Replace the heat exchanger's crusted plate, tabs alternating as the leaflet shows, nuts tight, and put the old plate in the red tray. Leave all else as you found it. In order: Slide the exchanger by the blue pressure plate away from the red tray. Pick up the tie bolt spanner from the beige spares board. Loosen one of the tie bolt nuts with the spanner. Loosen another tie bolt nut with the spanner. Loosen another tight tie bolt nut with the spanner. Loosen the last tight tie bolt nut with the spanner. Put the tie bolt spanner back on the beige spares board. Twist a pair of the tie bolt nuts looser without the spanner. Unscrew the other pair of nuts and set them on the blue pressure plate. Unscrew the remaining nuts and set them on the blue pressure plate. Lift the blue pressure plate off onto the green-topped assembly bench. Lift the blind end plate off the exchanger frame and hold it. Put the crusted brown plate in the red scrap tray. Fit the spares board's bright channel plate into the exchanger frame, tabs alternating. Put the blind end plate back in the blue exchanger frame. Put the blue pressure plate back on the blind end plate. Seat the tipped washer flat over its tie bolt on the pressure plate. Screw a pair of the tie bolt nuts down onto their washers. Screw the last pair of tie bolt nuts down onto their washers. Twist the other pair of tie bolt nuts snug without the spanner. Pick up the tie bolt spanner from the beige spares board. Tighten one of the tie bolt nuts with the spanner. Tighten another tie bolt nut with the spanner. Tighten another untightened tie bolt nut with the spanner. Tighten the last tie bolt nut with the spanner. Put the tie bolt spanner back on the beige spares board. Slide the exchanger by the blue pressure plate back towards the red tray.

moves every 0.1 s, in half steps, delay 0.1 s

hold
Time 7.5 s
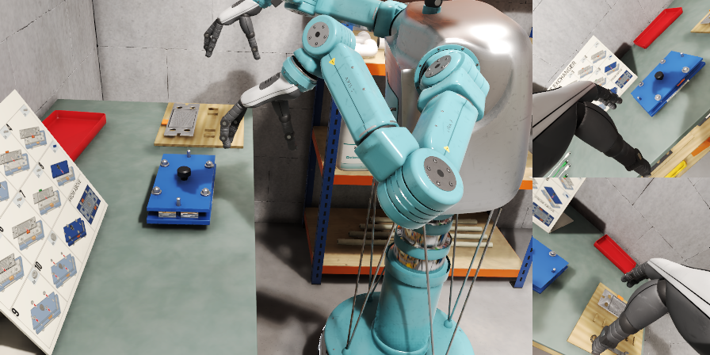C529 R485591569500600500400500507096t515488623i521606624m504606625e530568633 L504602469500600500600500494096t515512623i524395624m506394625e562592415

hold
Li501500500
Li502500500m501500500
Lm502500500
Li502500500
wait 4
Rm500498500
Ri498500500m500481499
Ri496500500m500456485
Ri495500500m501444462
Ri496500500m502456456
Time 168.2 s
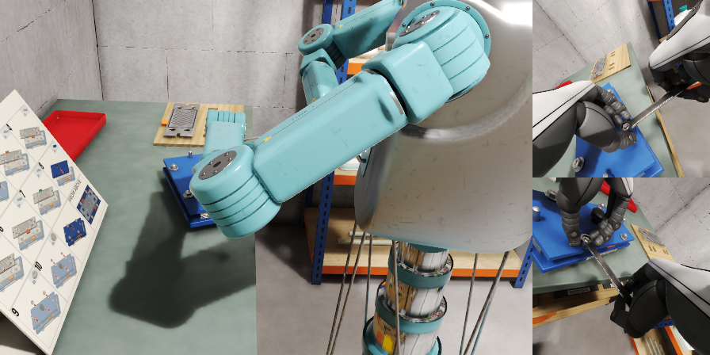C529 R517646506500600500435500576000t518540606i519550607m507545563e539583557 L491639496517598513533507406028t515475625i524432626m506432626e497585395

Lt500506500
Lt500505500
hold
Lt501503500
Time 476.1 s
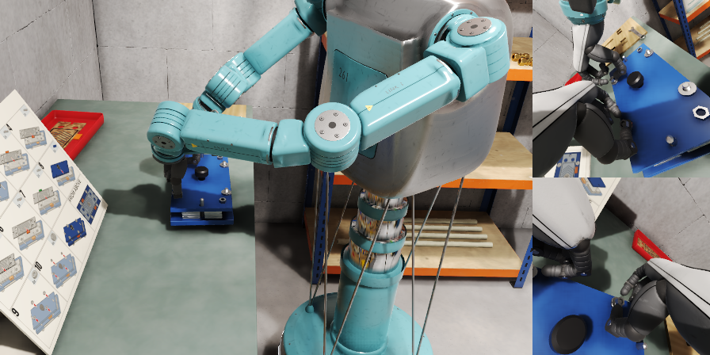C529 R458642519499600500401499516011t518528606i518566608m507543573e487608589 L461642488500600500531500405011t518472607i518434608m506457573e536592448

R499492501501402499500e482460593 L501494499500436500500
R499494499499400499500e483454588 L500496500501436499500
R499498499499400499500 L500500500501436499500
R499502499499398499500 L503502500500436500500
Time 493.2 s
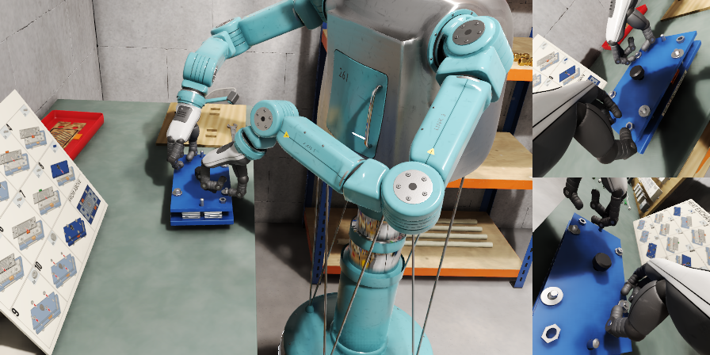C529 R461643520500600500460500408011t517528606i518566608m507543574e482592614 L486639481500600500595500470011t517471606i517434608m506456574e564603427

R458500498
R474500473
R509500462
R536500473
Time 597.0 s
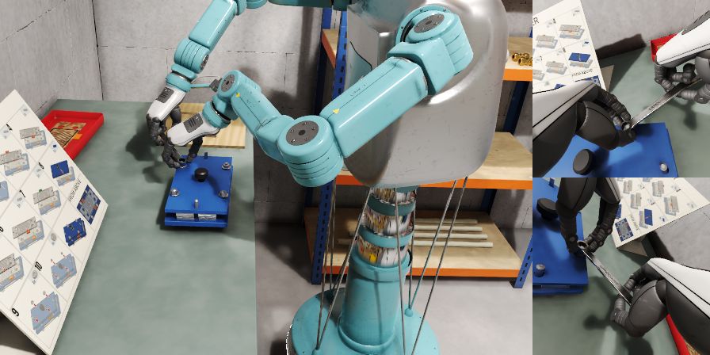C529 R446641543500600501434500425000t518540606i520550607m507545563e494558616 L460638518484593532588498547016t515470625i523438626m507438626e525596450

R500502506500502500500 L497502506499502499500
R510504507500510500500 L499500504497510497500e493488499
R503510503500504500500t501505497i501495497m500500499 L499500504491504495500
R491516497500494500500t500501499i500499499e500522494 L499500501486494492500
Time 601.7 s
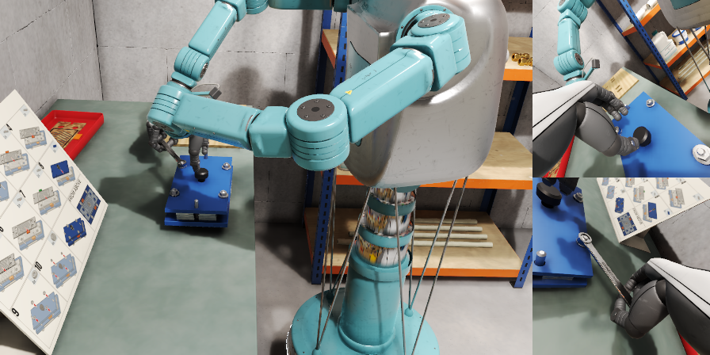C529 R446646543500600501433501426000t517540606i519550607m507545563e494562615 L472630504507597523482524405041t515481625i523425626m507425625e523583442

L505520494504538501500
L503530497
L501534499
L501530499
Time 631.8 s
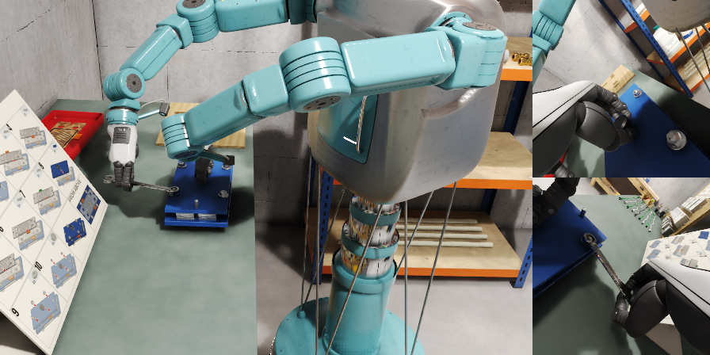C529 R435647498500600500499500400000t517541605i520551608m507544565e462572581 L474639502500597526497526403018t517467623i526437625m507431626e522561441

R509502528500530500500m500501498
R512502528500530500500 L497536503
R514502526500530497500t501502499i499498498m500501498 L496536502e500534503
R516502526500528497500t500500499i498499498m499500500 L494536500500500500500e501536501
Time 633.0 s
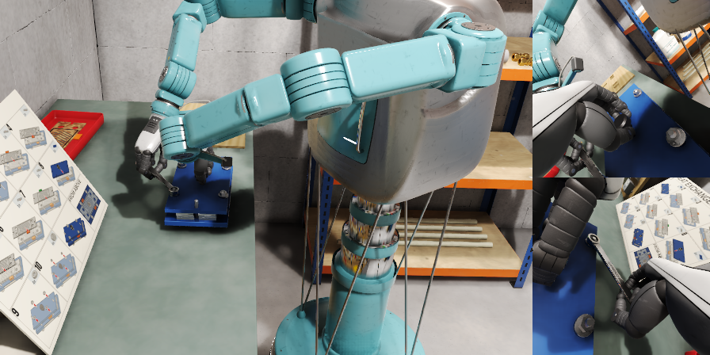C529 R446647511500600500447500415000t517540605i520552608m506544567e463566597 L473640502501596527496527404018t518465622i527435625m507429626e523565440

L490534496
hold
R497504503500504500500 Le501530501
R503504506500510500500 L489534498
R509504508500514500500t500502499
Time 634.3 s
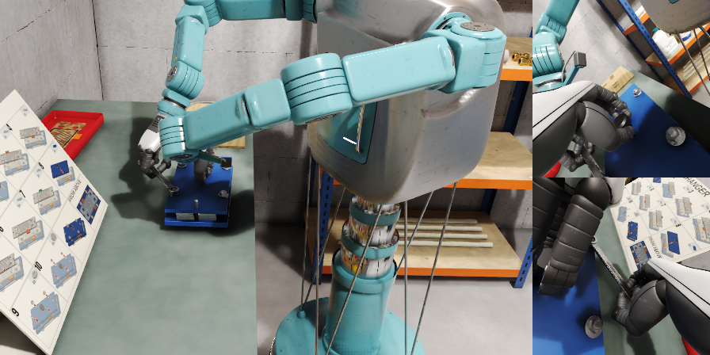C529 R448647512500600500437500422000t517543605i519554609m506545565e464569598 L473640502502596527496527404018t518465622i527435625m507429626e523566440

R491504497500490500500i501494497m500499501 L497528503e503520497
R487504493497488500500m500499503 L499522504e505520494
R484504491497488500500 L500516506e504516496
R483502489499488499500 L500506506
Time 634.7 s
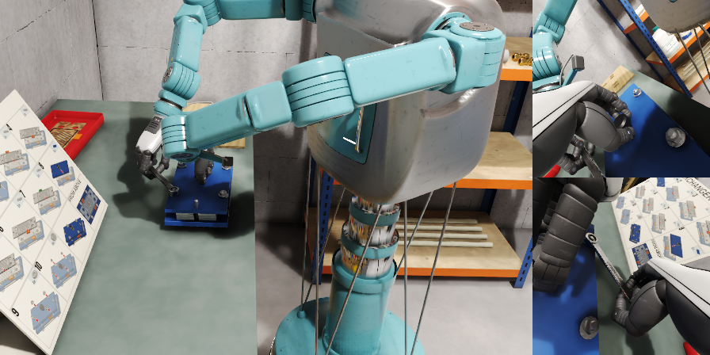C529 R446647511500600500443500418000t517541606i519552609m507544567e464568597 L474640502501597526497526404018t517466622i526436625m507430626e524566438

R484500491500488500500m500500501 L500500506
R490500493i500498498 L499498504
Rt501502498i501497497m500500501
Rt501505497i501494496m500501500
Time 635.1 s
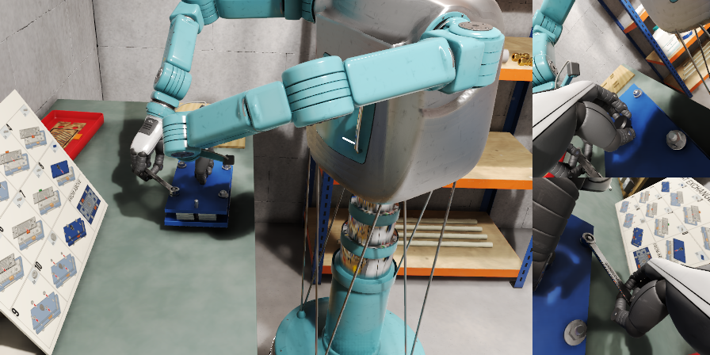C529 R444647510500600500448500415000t517541605i520552608m507544568e463566595 L474639502501597526497526403018t517467623i526437625m507431626e524566438

Rt501507497i501492495m500501498
Rm500500497
Rm500500497 L499498504t501481493i497509497m499512496
Rm500500497 L497494503t501500500i500501500m500501500
L497490503t500501500i500499500m500499500
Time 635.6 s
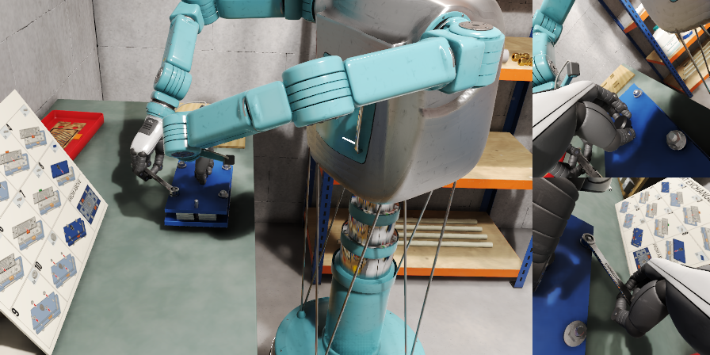C529 R444647509500600500448500415000t517542606i519551608m507544565e463566595 L474639502501597526497526403019t517468623i526437625m506431626e524566438

Rm500501498 L497490503t500501500i500498500m501498500
L499486501t500500499m500498499
L499478501t500500499i500498499m500497499
L499468499499486499500t499508500i499493500m500494500
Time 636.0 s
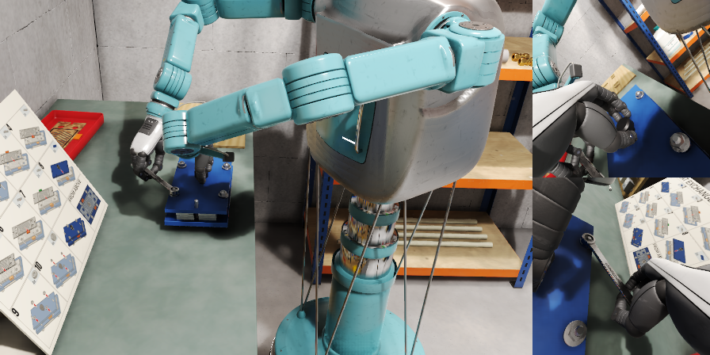C529 R444647509500600500448500415000t517542606i519551608m507545563e463566595 L473637503500597526497526403025t517472624i526434625m507428626e524564437

L496458493496464496500t498510500i499493500m500497500
L491462486496442493500t498508501i498495501m499500500
L488478483494430492500t499503501m500502500
L485494481494424489500
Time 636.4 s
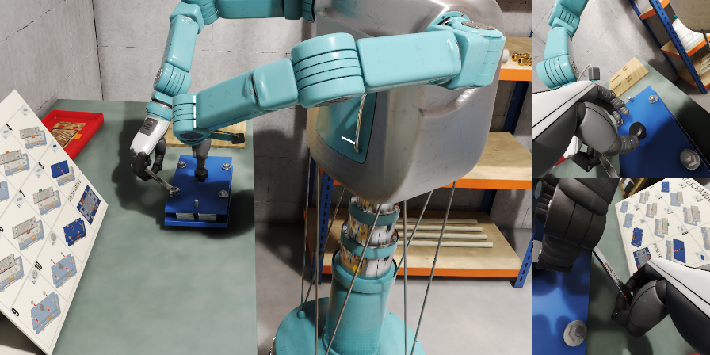C529 R444647509500600500448500415000t517542606i519551608m507545563e463566595 L472629501496597523526523406039t516480624i525427625m506425626e528551431

L482498481497420489500i499500500
L482500481498416487500
L482502478498414487500
L481504477500412489500
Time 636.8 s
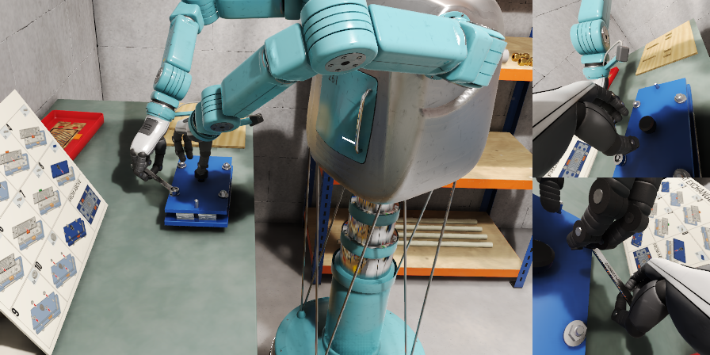C529 R444647509500600500448500415000t517542606i519551608m507545563e463566595 L468629497494598517575516436038t515480625i524427625m507426626e528537437

L479504475502412489500e487468548
L481506477505412489500e488498527
L482510478505414489500e489526503
L485514481507418490500e488550489
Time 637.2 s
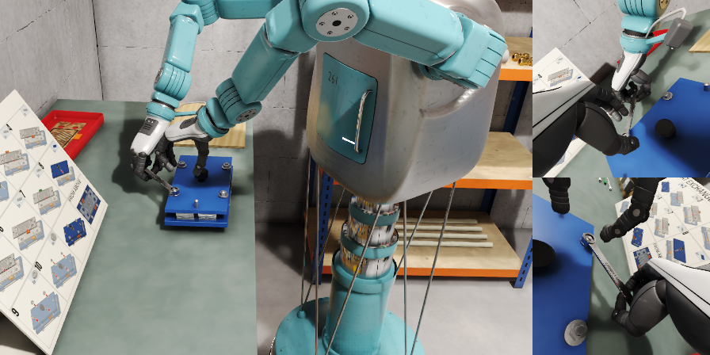C529 R444647509500600500448500415000t517542606i519551608m507545563e463567595 L464630492492598516599509494038t515480625i524427625m507426626e525535443

L487514482508422491500e488566483
L490518485508426494500e488576486
L491518486507432496500e490586490
L495516490506450497500e493570496
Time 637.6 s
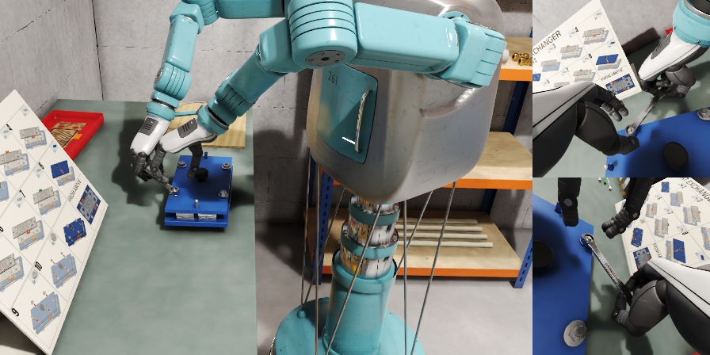C529 R444647509500600500448500415000t517542606i519551608m507545563e463566595 L462633489489598517588502547038t515480625i524427625m507426626e523550440

L497508494503474500500e498538496
hold
hold
L500498500500502500500
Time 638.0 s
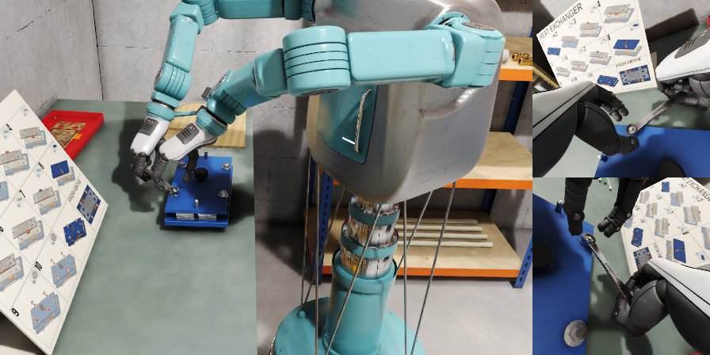C529 R444647509500600500448500415000t517542606i519551608m507545563e463567595 L461635487487598517579500561038t515480625i524427625m507426626e523555440

hold
hold
R499498501 L500512503497500503500t500496500i500502500m500504500
R499496501500498500500 L502522504495498506500t500495499i500501500m500503499e496526507
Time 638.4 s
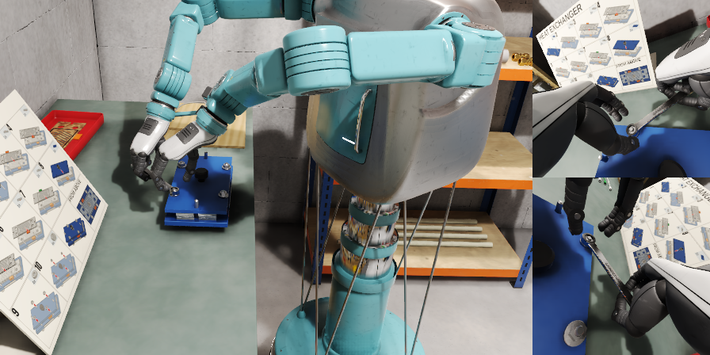C529 R444647509500600500448500415000t517542606i519551608m507545563e463566595 L461635487487598517579500561038t515480625i524427625m507426626e523556440

R499496501 L502526504t501483496i499507498m499508497e499534501
L500520500t500497500i500503500m500503500e501530499
L499512499t500491498i500504499m500505499e501518499
L500504500t499506501i501498501m500499501
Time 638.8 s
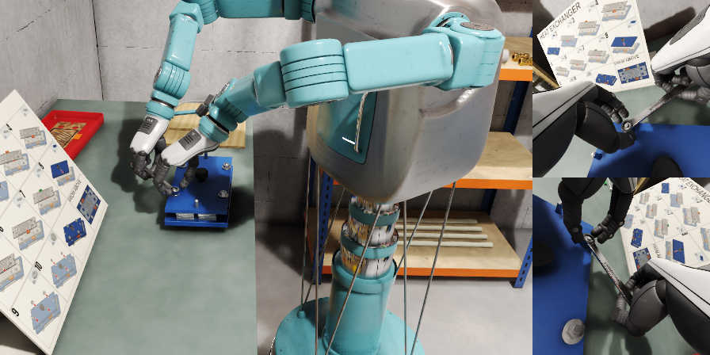C529 R443646510500600500448500414000t517542606i519551608m507545563e463566595 L461639488485598514579503561023t516470623i523432625m506433624e523561440

Lt499504501i501500501
Lm500498501
hold
Lt500496500i500504500m500504500
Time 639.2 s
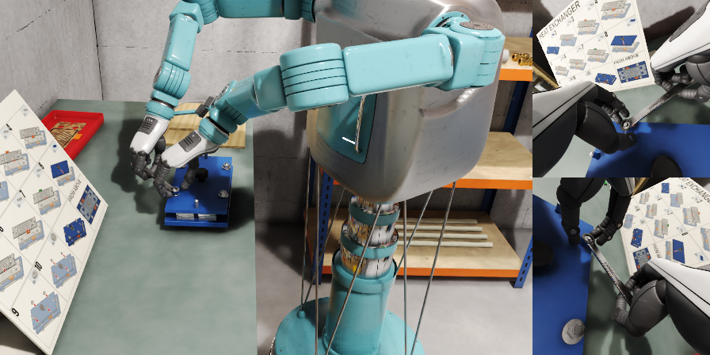C529 R443647510500600500448500414000t517542606i519551608m507545563e463566595 L461639488485598514579504561027t515474624i524432626m506432625e523562440

Lt500495500i500506500m500505500
Lt500495500m500505500
Li499502500m500501500
Lt501493498i499504499m500503499
Lt501487495i499507497m500505497
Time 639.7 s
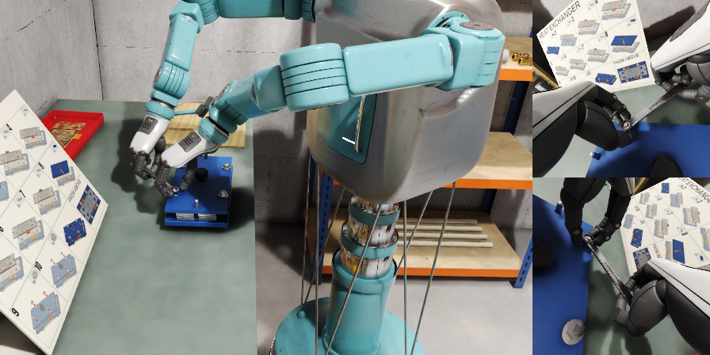C529 R443647510500600500448500414000t517542606i519551608m507545563e463566595 L461639488484598514579504561018t515469624i524436626m506436625e523561440

Lt501488496
Lt501494498i499504498m500503498
Lt501490497i498506498m500505498
L500500500t501493498i499505499m500504499
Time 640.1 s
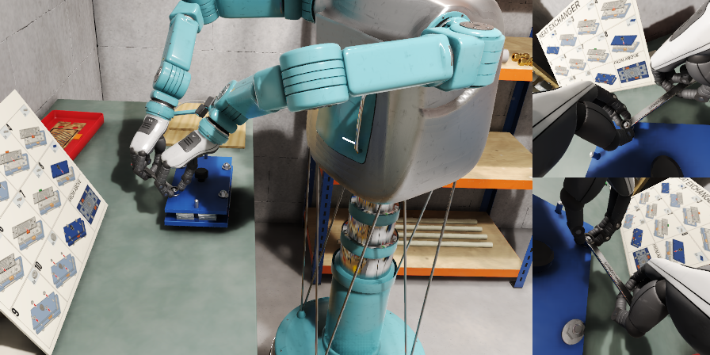C529 R443647510500600500448500414000t517542606i519551608m507545563e463566595 L461639488485598514579504561014t516466623i524437625m506437624e523562440

Lt501491498i499506499m500505499
Li499507498
Li499507498m499506498
Lt500492497i499506498m499505498
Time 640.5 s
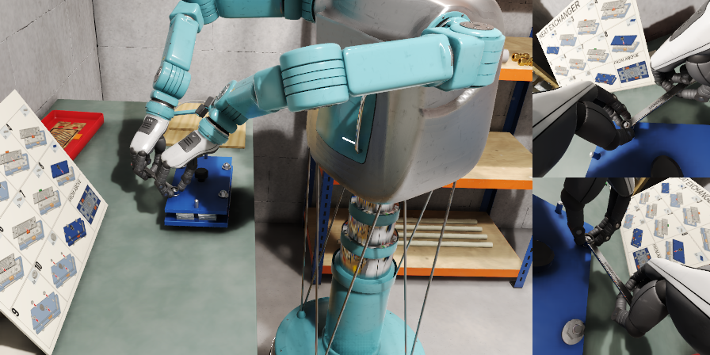C529 R443647510500600500448500414000t517542606i519551608m507545563e463566595 L461639488485598514579504561013t516465623i524437625m507437625e523562440

Lt500494498i499505499m500504499
R500498500 Lt500496499i499504499m500503499
R500496500 L500496500m500502499
R500494500 L500494500t500496499i499503499
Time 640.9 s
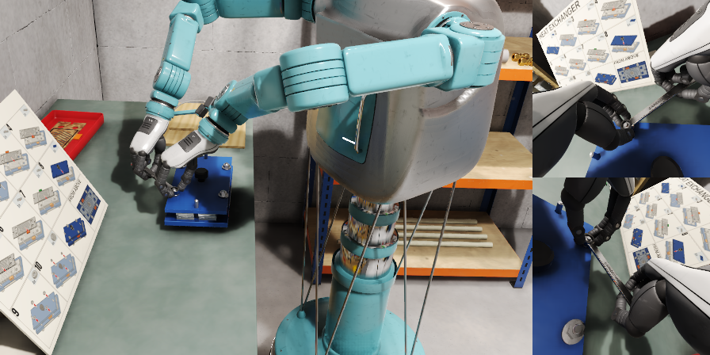C529 R443646510500600500448500414000t517542606i519551608m507545563e463566595 L461639488485598514579504561014t515466623i524437625m506437625e523561440

R500490500 L500490500t500496499
R500486500 L501486499
R501482501 L501482499t501497499m500502500
R501478501 L500478500t501496499
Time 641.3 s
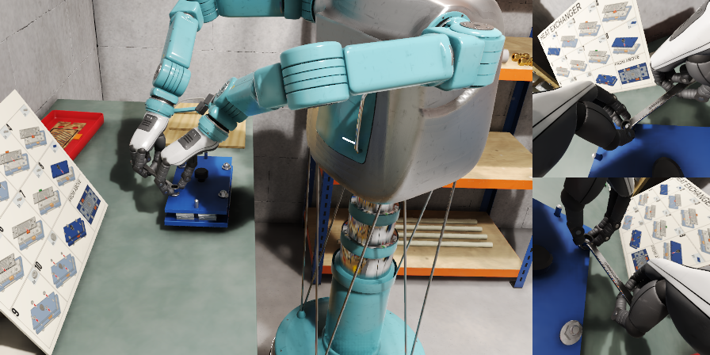C529 R443644510500600500448500414000t517542606i519551608m507545563e463564596 L461637488485598514579503561014t515467624i524437625m506437624e523560439

R500472500 L499472501
R500470500 L500470500
R500480500e500484503 L500480500
Re498490496 L500492500
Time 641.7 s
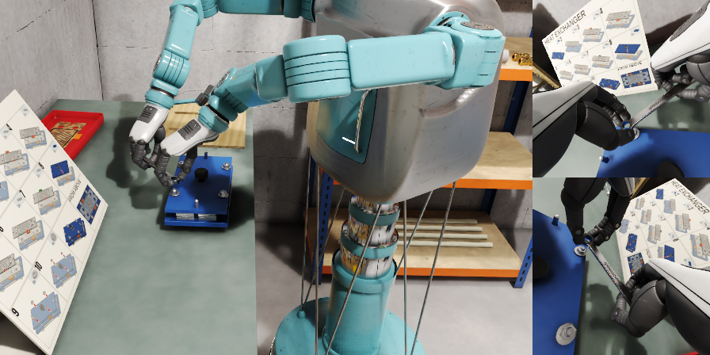C529 R443639510500600500448500414000t517542606i519551608m507545563e463561597 L461632488485598514579504561014t515467624i523438625m506437625e523557439

hold
hold
Lt500496499
R493496499500506500500 L489498495501508499500
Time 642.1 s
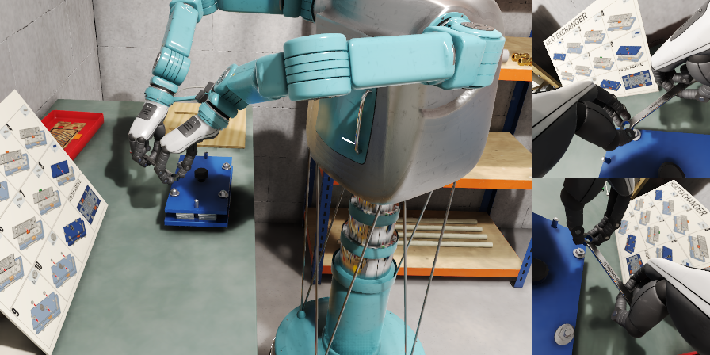C529 R443639510500600500448500414000t517542606i519551608m507545563e463561597 L461631488485598514579504561014t515467624i523438625m506437625e523557439

R481492496500518500500 L467494485503520497500e505486491
R474490495500528500500 L451488479503528497500e508488486
R472488495499532501500 L446486479501530499500e507494487
R479490496499526501500 L457490484500524500500t500495499m500502499e504498493
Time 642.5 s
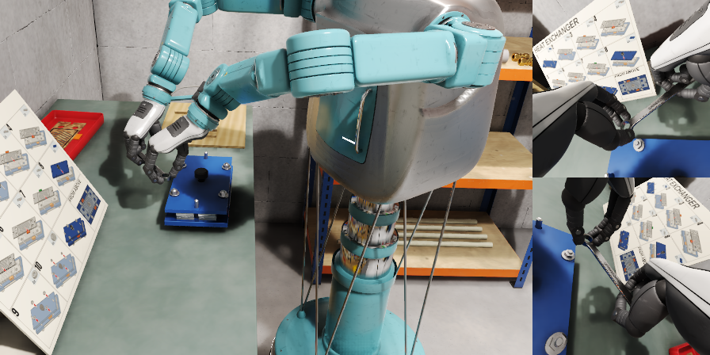C529 R440637509500600500437500422000t517542606i519551608m507545563e463561595 L454630485489598517587501549014t515467624i523438625m506437625e525555436

L477492492
L494496497t500494499m500503499
Lt500496499m500502500
R500500500 Li500502500
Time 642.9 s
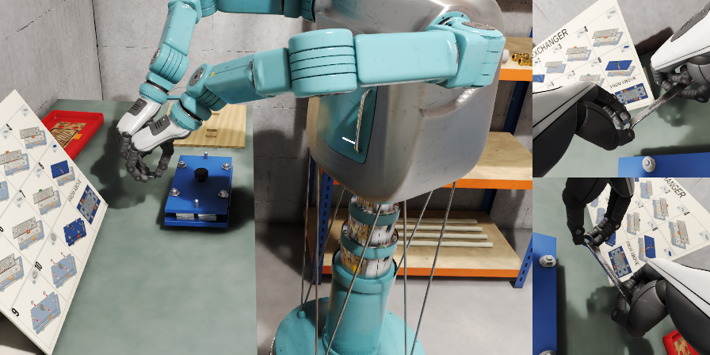C529 R438636509500600500430500428000t517542606i519551608m507545563e463561595 L450629484490598518591501542014t515467624i523438625m506438625e525555436

Lt500497499m500501499
Lt500498499 B499503495
B498510486
Li500501500m500501500 B496517476
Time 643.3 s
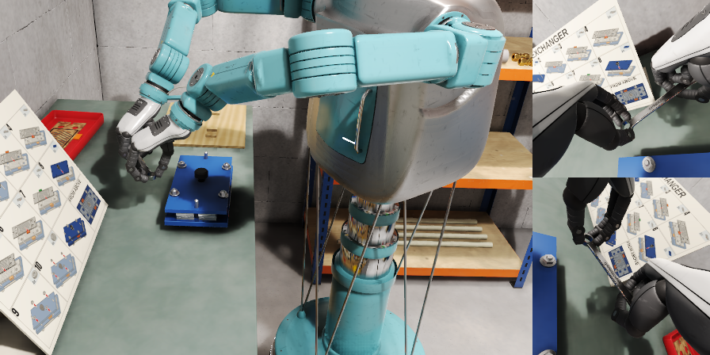C529 R438636510500600500430500429000t517542606i519551608m507545563e465561595 L450629484490598518591501542015t515467624i524438626m506437625e524555436

B495524466
Lt501495499i500502499m500502500 B494530457
B493535449
B492540442
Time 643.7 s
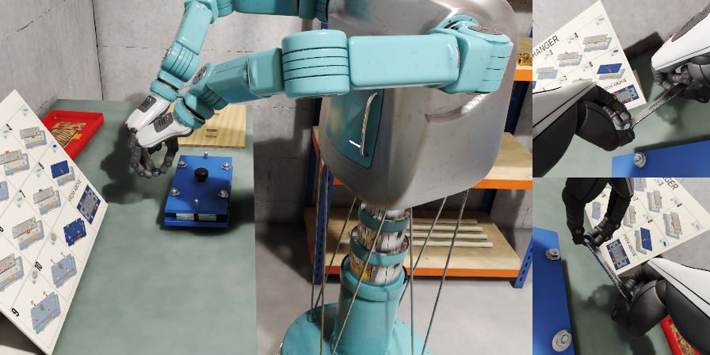C529 R443636516500600500422499437000t517542606i519551608m507545563e481561599 L452629490492598519595501531015t515467624i524438625m506437625e520555433

L501500499t500497499 B491545436
B490549430
B490552425
B491555422
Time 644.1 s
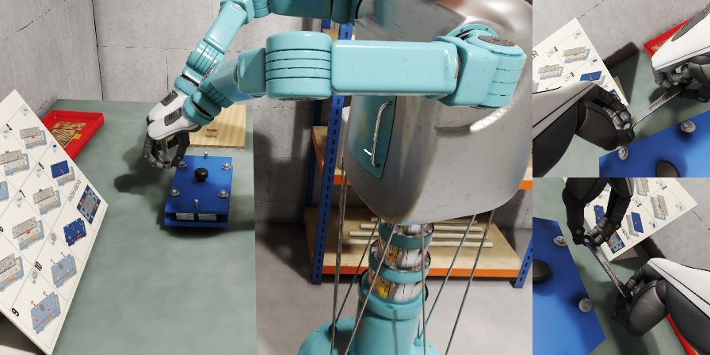C529 R454636527500600500411499454000t517542606i519551608m507545563e509561600 L458629499496598520599502512015t515467624i524438625m506437625e513555430

Lt500496499 B491556420
Lt500495499i499503500m500502499 B490556420
B490555420
B491554422
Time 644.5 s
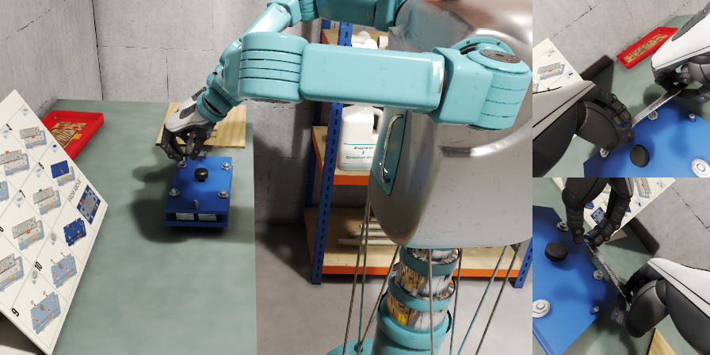C529 R470636536499600500403499476000t517542606i519551608m507545563e541561594 L467629508501598521599501488014t515467624i524438626m506438625e504555428

B491552425
Lt500497499i500502499 B491550429
Lt500498499m500501499 B491546435
B492541441
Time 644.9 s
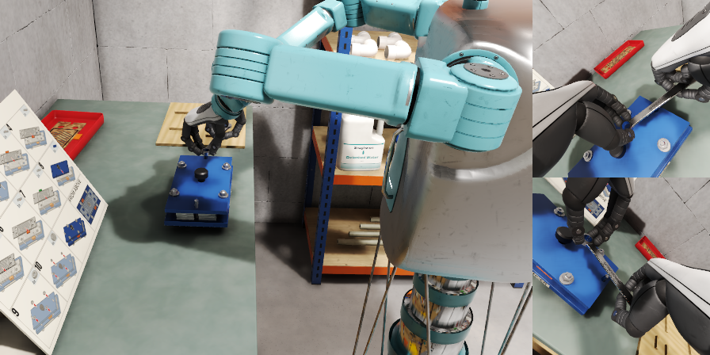C529 R486636541499600500400499499000t517542606i519551608m507545563e568561583 L477629515506598520594501466014t515467624i524438626m506438625e495555428

B493535449
Lt501495500 B494530457
Lt501493498i499503499m500503499 B495524466
Lt501492498 B496517475
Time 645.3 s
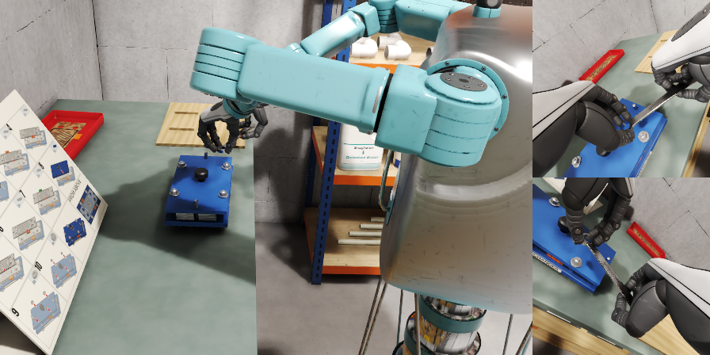C529 R497636543499600500401499513000t517542606i519551608m507545563e583561572 L484629518508598519588502452015t515467624i524438625m506437625e490555429

Lt501494498 B498510485
Lt500496499
hold
hold
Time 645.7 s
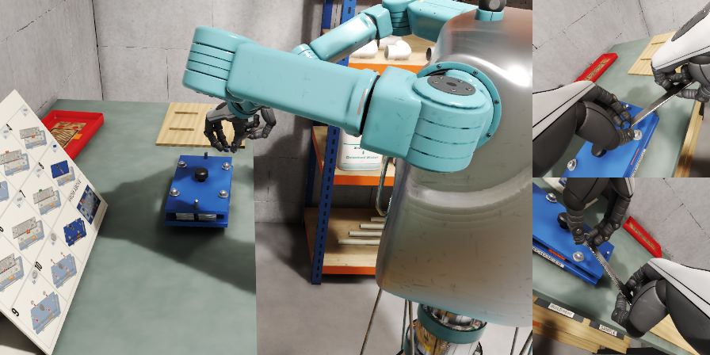C529 R500636543499600500401499517000t517542606i519551608m507545563e585561570 L486629518509598519586502449014t515467624i524438625m506438625e489555430

Lm500502500
Li500502500
hold
Lt500496499
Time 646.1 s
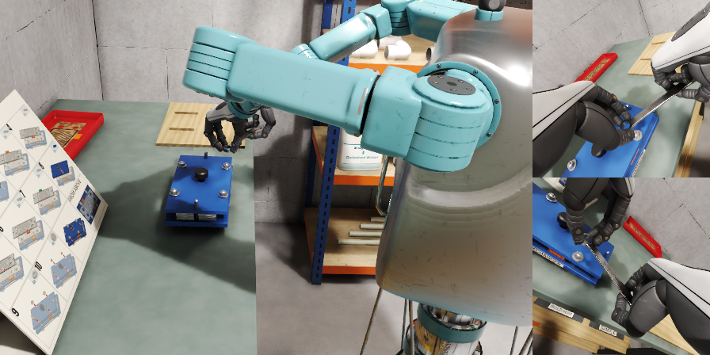C529 R500636543500600500401500517000t517542606i519551608m507545563e585561570 L486629518509598519586502449014t515467624i524438626m506438625e489555430

Lt500497499m500502499
Lm500501499
hold
Lt500498500
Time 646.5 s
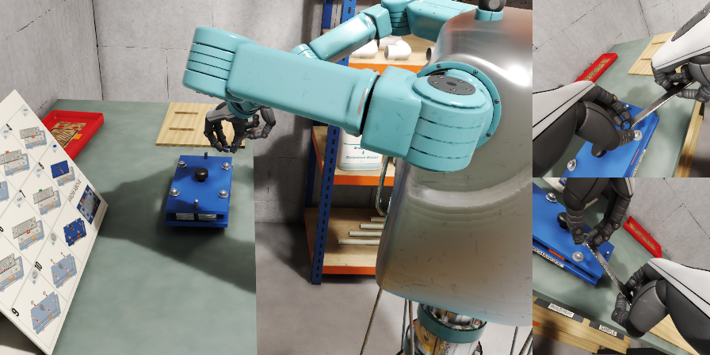C529 R500636543500600500401500517000t517542606i519551608m507545563e585561570 L486629518509598519586502449015t515467624i524438626m506437625e489555430

R499508501 L499512501504500501500t500497500
R494520503 L494530503511502502500
R494526503 L494540500514502500500
R496522502 L496536499511502497500
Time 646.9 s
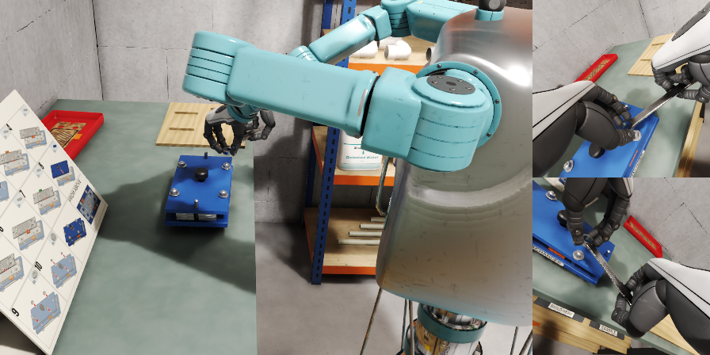C529 R500639543500600500401500517000t517542606i519551608m507545563e584563570 L486633519509597523586505448015t515468624i524438626m506437625e488560428

R499514499 L499526499508500497500t500498499i499501499m500501500
R499510499 L500520497506500497500t500499499
L501512499504500498500
Li500501500
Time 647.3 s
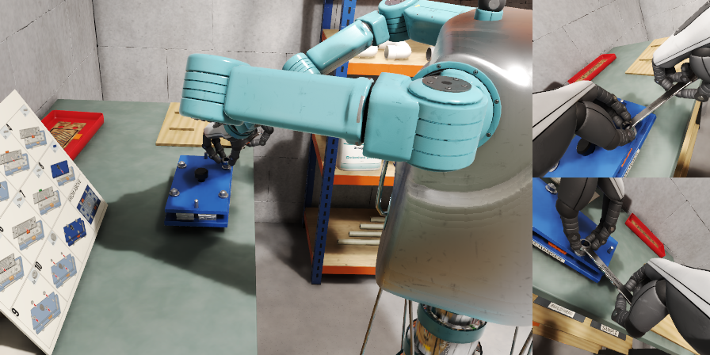C529 R499642543500600500401500517000t517542606i519551608m507545563e584565569 L485638519511595528586506448015t515468624i523438625m506437625e487564426

R500500500 Lt501495499i500502500
Lt501493498m500502499
hold
R501500499500502500500 L497500500501502499500i500503499
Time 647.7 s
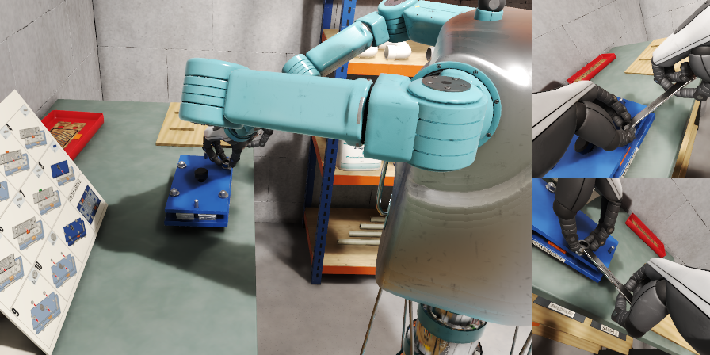C529 R499642543499600500401499517000t517542606i519551608m507545563e584565569 L485638519511595529586506449014t515467624i524438626m506438625e487564426

R504496496500506500500 L496500499504506493500t500495499
R505492494500508500500 L494502497505508489500t500496499
R501492499500504500500t501502499i501497498m500500498 L497502500505504491500t500495499
R499498504500498500500t501500499i501498498m500499501 L502502504501498496500
